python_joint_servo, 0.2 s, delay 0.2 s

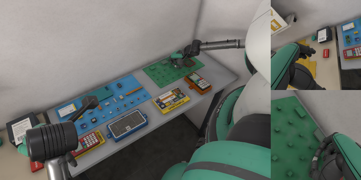R joints -4 64 -18 84 37 -33 29, 424 -524 12, -4 -14 -99, 98 -19 -1, 3, tips 18 34 106, 18 58 108, 7 44 67, -10 41 60, -22 41 54. L joints 19 52 0 134 49 -99 34, 415 274 340, 0 0 -100, -100 0 0, 96, tips 15 12 123, 21 -106 124, 4 -106 125, -12 -107 122, -28 -104 102. Torso joints 341. Base. Camera 116 328 812, 39 -53 -75, -83 -56 -3
right.servo_j([-0.076, 1.111, -0.313, 1.465, 0.640, -0.574, 0.513])
right.gripper.move(0.003)
right.move_thumb(0.018, 0.034, 0.106)
right.move_index(0.018, 0.058, 0.108)
right.move_middle(0.007, 0.044, 0.067)
right.move_ring(-0.010, 0.041, 0.060)
right.move_little(-0.022, 0.041, 0.054)
left.servo_j([0.339, 0.913, -0.001, 2.338, 0.852, -1.727, 0.590])
left.gripper.move(0.096)
left.move_thumb(0.015, 0.012, 0.123)
left.move_index(0.021, -0.106, 0.124)
left.move_middle(0.004, -0.106, 0.125)
left.move_ring(-0.012, -0.107, 0.122)
left.move_little(-0.028, -0.104, 0.102)
torso.move(0.341)
base.move(0.000, 0.000, 0.000)

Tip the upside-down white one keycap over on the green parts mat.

right.servo_j([0.027, 0.912, -0.399, 1.510, -0.071, -0.974, 0.659])
right.gripper.move(0.000)
right.move_thumb(0.018, 0.037, 0.105)
right.move_index(0.019, 0.054, 0.106)
right.move_middle(0.007, 0.044, 0.066)
right.move_ring(-0.010, 0.042, 0.058)
right.move_little(-0.021, 0.041, 0.054)
